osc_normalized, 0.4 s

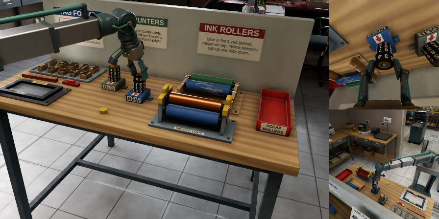R 710 -438 960, 31 -13 -94, 39 92 0, 49. Base. Camera -302 -844 1388, 85 25 -47, 30 -95 4

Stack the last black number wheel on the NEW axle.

[0.000, 0.000, -0.024, 0.000, 0.000, 0.000, -0.33, 0.000, 0.000, 0.000]
